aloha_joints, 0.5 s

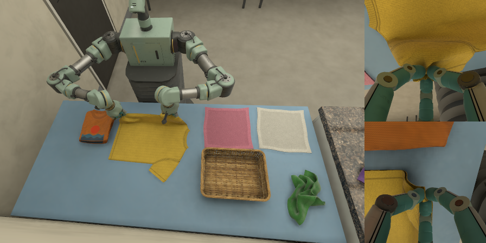R joints 89 40 -90 115 -116 115 68, 389 -168 868, -23 0 -97, -85 50 20, 1, tips 0 -8 147, 7 5 148, -9 5 147. L joints 90 37 -82 112 -117 125 -39, 395 152 917, -24 0 -97, 29 -96 -7, 3, tips 0 12 146, 9 -3 146, -7 -2 146. Torso joints 281. Base. Camera 968 315 1835, -49 -10 -87, -8 99 -7
[1.579, 0.643, -1.438, 1.963, -2.039, 2.177, -0.674, 0.02, 0.000, 0.012, 0.146, 0.009, -0.003, 0.146, -0.007, -0.002, 0.146, 1.550, 0.699, -1.563, 2.012, -2.030, 1.999, 1.178, 0.01, 0.000, -0.008, 0.147, 0.007, 0.005, 0.148, -0.009, 0.005, 0.147, 0.281, 0.000, 0.000, 0.000]

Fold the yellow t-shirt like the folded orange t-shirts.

[1.599, 0.622, -1.467, 1.876, -2.031, 2.184, -0.742, 0.29, 0.000, -0.019, 0.124, -0.028, 0.016, 0.110, 0.031, 0.018, 0.108, 1.559, 0.682, -1.578, 1.947, -2.009, 2.015, 1.123, 0.34, 0.000, 0.025, 0.122, -0.032, -0.019, 0.107, 0.029, -0.017, 0.109, 0.281, 0.000, 0.000, 0.000]
